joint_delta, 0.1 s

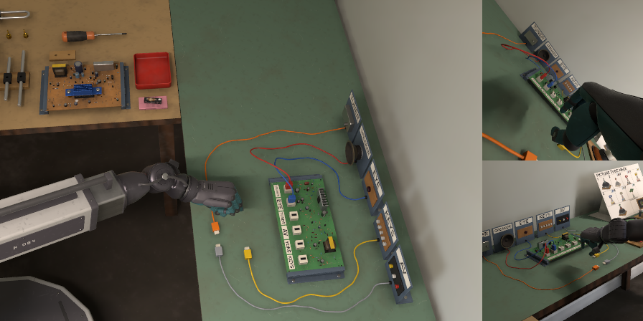R joints -3 78 50 -57 -36 55, 725 -64 79, 27 -35 -89, 87 -30 38, 13, tips 15 25 122, 15 71 123, 7 36 86, -9 32 78, -18 32 70. Torso joints 552. Base. Camera 333 -633 1396, 31 44 -84, 88 -48 7

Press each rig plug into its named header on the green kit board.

R472502508501408443499t500500500i500500500m500500500r500500500l500500500 B500500500
